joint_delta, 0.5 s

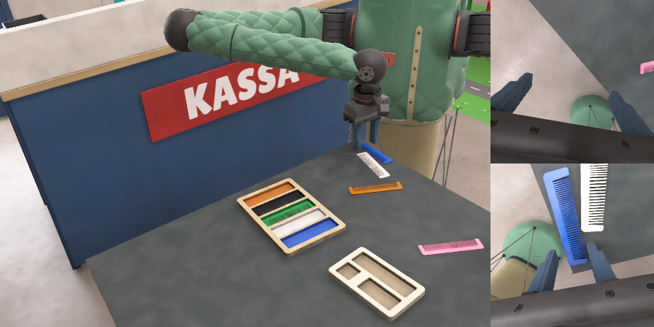R joints 108 35 -100 131 -79 81 -137, 526 -25 14, 0 0 -100, 77 -64 0, 43. L joints 112 57 -100 92 102 -97 35, 809 428 132, 0 0 -100, 0 -100 0, 110. Torso joints 462. Camera 1636 174 685, -75 -38 -54, -39 92 -10

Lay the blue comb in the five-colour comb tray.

R496500498499496499500479 L500500500499500500500500
